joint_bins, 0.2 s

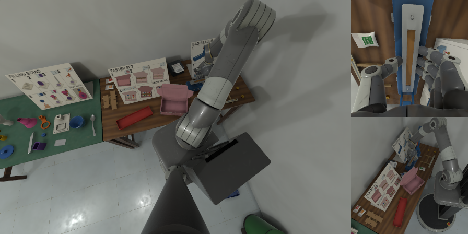R joints 63 51 21 100 -39 41 -22, 439 -410 96, 0 0 -100, 97 -26 0, 34, tips 0 -29 175, 30 28 178, 0 28 178, -30 28 178. Torso joints 890. Camera -11 127 913, 31 -18 -93, -51 -86 0

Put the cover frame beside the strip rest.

129 123 130 129 129 132 125 31 128 128 128 128 128 128 128 128 128 128 128 128 128
